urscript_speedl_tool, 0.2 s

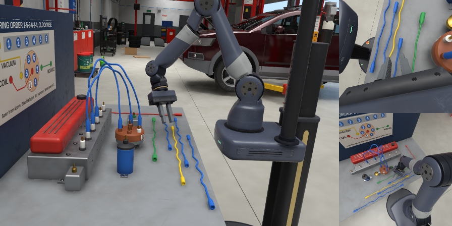R 15 374 1222, 28 84 -47, -86 0 -50, 23. Base. Camera 1293, 2 27 96, 100 -6 0

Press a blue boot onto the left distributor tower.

speedl(in_tool([0.006, 0.002, 0.076, -0.49, 0.62, 0.61]), a=5)
rq_move(201)
set_base([0.000, 0.000, 0.00])
